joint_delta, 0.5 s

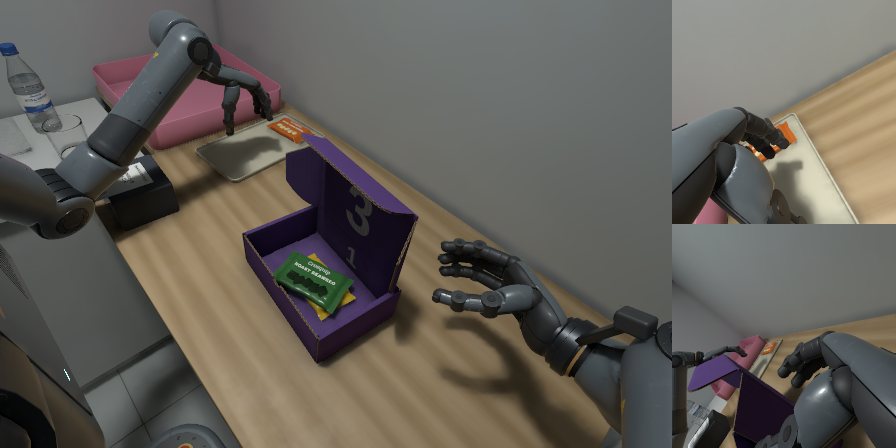R joints 14 66 -13 98 142 -64 12, 504 -204 183, -44 88 -16, 89 43 -13, 67, tips 17 5 124, 27 88 125, 6 89 125, -16 89 121. L joints 18 22 11 108 26 -89 8, 592 356 115, 2 -13 -99, -100 -5 -2, 84, tips 16 4 124, 28 -96 125, 6 -97 125, -17 -97 121. Torso joints 650. Base. Camera 174 -289 551, 54 46 -70, 70 -71 8

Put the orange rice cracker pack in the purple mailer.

R501500500499500499500499t500500500i500500500m500500500r500500500 L675542478177525641457499t500500500i500500500m500500500r500500500 B500500500
